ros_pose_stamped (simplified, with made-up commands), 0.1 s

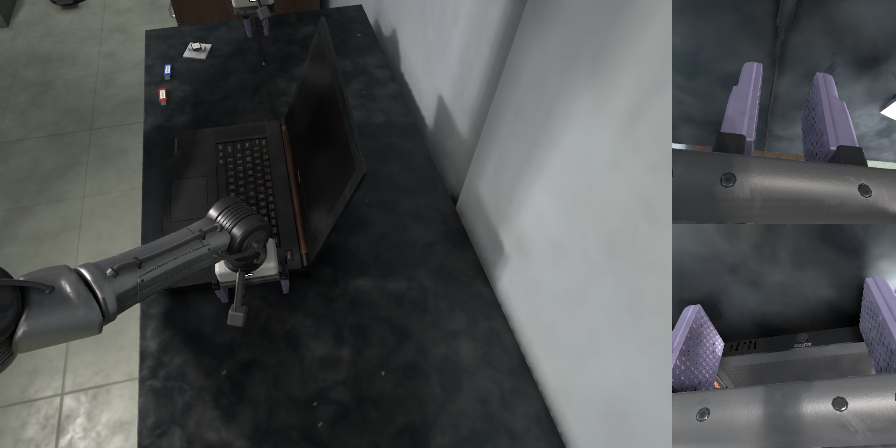R 532 -318 21, 0 0 -100, -100 -8 0, 94. L 538 369 78, 0 0 -100, -99 -11 0, 30. Base. Camera 639 -714 755, 5 57 -82, 100 -9 0
right_pose: {position: {x: 0.5320, y: -0.3178, z: 0.0215}, orientation: {x: -0.736, y: 0.677, z: -0.001, w: 0.001}}
right_gripper: {position: 0.0939}
left_pose: {position: {x: 0.5378, y: 0.3689, z: 0.0784}, orientation: {x: -0.743, y: 0.669, z: -0.001, w: 0.001}}
left_gripper: {position: 0.0297}
base: {forward: 0.0000, left: 0.0000, turn_left: 0.000}

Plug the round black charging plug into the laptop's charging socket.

right_pose: {position: {x: 0.5316, y: -0.3168, z: 0.0208}, orientation: {x: -0.735, y: 0.678, z: 0.000, w: 0.002}}
right_gripper: {position: 0.0940}
left_pose: {position: {x: 0.5377, y: 0.3734, z: 0.0758}, orientation: {x: -0.744, y: 0.668, z: 0.000, w: 0.000}}
